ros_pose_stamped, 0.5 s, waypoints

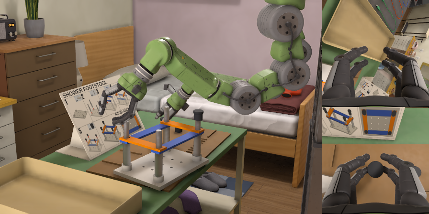R 555 -190 116, 61 -11 -78, -18 -98 -1, 23, tips 18 -20 147, 18 20 147, -18 22 148, -18 -22 147. L 564 428 318, 58 28 -77, 73 25 64, 35, tips 18 26 147, 18 -26 147, -18 -26 146, -18 25 146. Base. Camera 74 1671 741, 24 -93 -29, -97 -26 1
right_pose: {position: {x: 0.5549, y: -0.1896, z: 0.1155}, orientation: {x: 0.941, y: -0.086, z: 0.327, w: 0.027}}
right_gripper: {position: 0.0234}
right_thumb: {thumb_x: 0.0184, thumb_y: -0.0196, thumb_z: 0.1467}
right_index: {index_x: 0.0184, index_y: 0.0198, index_z: 0.1466}
right_middle: {middle_x: -0.0184, middle_y: 0.0222, middle_z: 0.1477}
right_ring: {ring_x: -0.0184, ring_y: -0.0219, ring_z: 0.1474}
left_pose: {position: {x: 0.5642, y: 0.4278, z: 0.3179}, orientation: {x: 0.537, y: 0.771, z: 0.298, w: 0.167}}
left_gripper: {position: 0.0352}
left_thumb: {thumb_x: 0.0182, thumb_y: 0.0256, thumb_z: 0.1468}
left_index: {index_x: 0.0184, index_y: -0.0256, index_z: 0.1468}
left_middle: {middle_x: -0.0184, middle_y: -0.0258, middle_z: 0.1464}
left_ring: {ring_x: -0.0184, ring_y: 0.0249, ring_z: 0.1465}
base: {forward: 0.0000, left: 0.0000, turn_left: 0.000}

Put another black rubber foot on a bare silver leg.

right_pose: {position: {x: 0.5362, y: -0.1259, z: 0.2221}, orientation: {x: 0.947, y: 0.021, z: 0.321, w: -0.010}}
right_gripper: {position: 0.0237}
right_thumb: {thumb_x: 0.0184, thumb_y: -0.0198, thumb_z: 0.1467}
right_index: {index_x: 0.0184, index_y: 0.0202, index_z: 0.1467}
right_middle: {middle_x: -0.0184, middle_y: 0.0171, middle_z: 0.1455}
right_ring: {ring_x: -0.0184, ring_y: -0.0174, ring_z: 0.1459}
left_pose: {position: {x: 0.5644, y: 0.4279, z: 0.3178}, orientation: {x: 0.537, y: 0.771, z: 0.298, w: 0.167}}
left_gripper: {position: 0.0359}
left_thumb: {thumb_x: 0.0181, thumb_y: 0.0260, thumb_z: 0.1467}
left_index: {index_x: 0.0184, index_y: -0.0259, index_z: 0.1464}
left_middle: {middle_x: -0.0184, middle_y: -0.0257, middle_z: 0.1470}
left_ring: {ring_x: -0.0184, ring_y: 0.0252, ring_z: 0.1465}
base: {forward: 0.0003, left: -0.0004, turn_left: 0.000}
